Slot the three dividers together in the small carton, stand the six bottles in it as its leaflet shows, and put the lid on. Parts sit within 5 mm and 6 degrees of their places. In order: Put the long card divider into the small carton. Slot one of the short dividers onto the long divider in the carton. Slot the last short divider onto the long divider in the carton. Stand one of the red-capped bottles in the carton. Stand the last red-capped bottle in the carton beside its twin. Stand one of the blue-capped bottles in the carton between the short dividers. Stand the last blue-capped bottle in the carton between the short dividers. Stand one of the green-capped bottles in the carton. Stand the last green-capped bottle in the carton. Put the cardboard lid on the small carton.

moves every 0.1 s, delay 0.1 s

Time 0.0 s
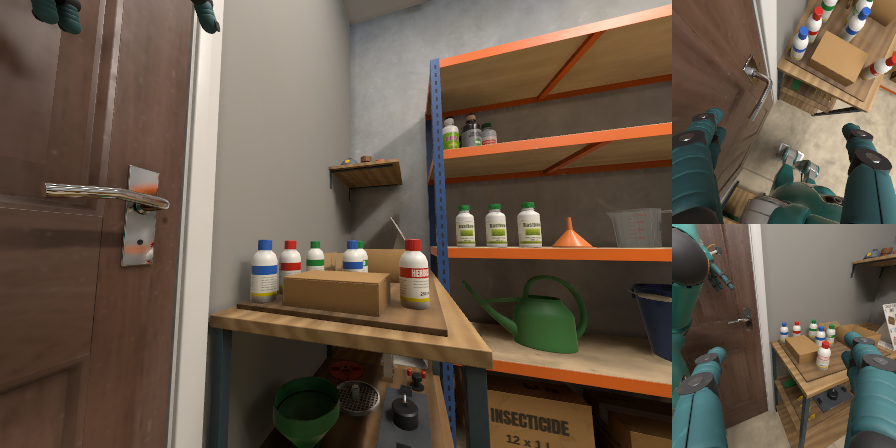C495 R570451275426508567567496574126t500425646i512574647m488574647e622514206 L443436299501590544600495508126t500575645i512426647m488426647e507422265 E523495

hold
B501499500
B503497501
B506494502
B509490502
B511487503
B514484504
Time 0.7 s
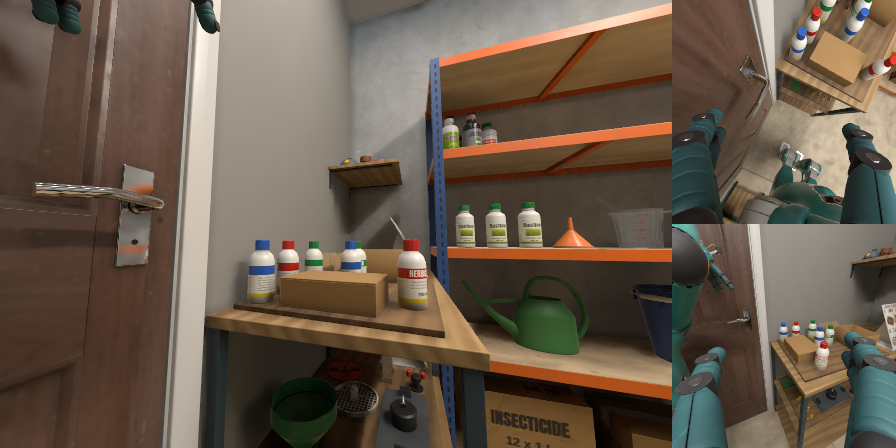C495 R575452277426508567567496574126t500425646i512574647m488574647e628515209 L447438301501590544600495508126t500575645i512426647m488426647e512423267 E523495

B517481505
B520478505
B522476506
B524473506
B526471507
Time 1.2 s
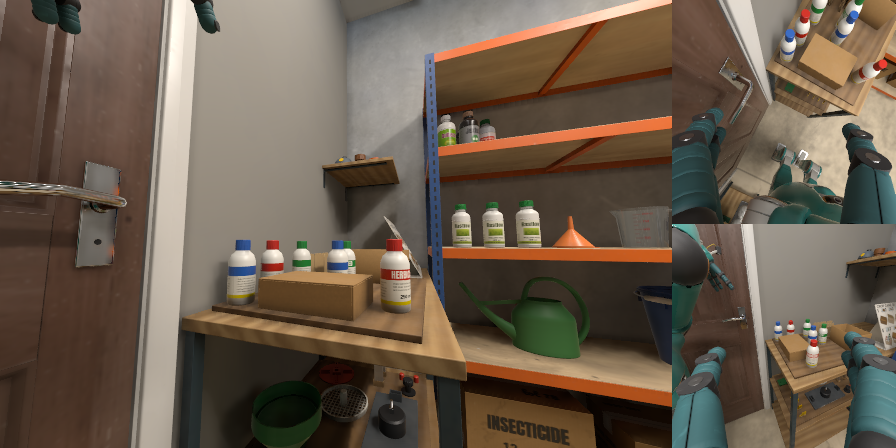C495 R575455277427508568568496574126t500425646i512574647m488574647e626518208 L447440303501590544600495507126t500575645i512426647m488426647e511426268 E523495

B529469507
B530467508
B532465508
B533464509
B534463509
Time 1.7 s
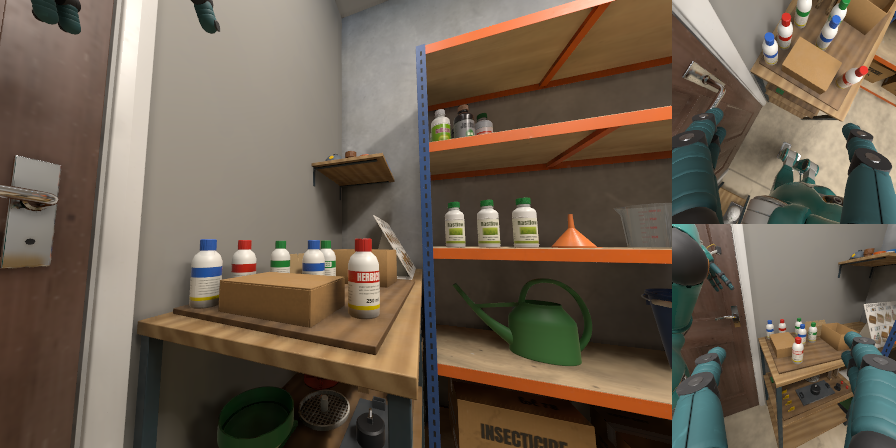C494 R573454279428508569568496573126t500425646i512574647m488574647e623518209 L446440306502590544600495506126t500575645i512426647m488426647e509426270 E523495

B535462509
B536461509
B536461510
B536460510
B536460510
